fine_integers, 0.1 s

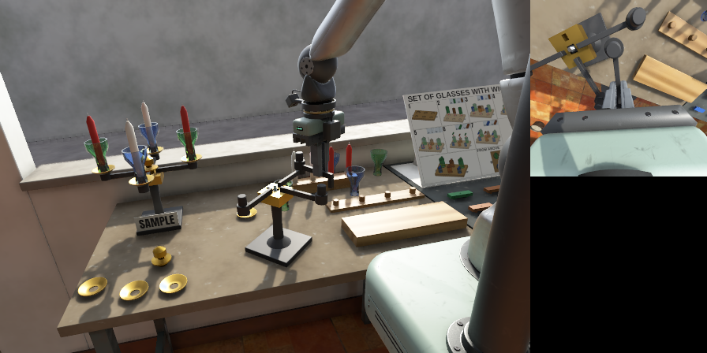R 376 191 198, -1 -1 -100, 47 -88 1, 7. Base. Camera -282 416 488, 91 -14 -40, -18 -98 -7
37575,19069,19763,30380,7623,-186,699,0,0,0

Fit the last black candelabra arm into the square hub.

39624,24366,21863,30029,9374,-19,0,-3,-14,0
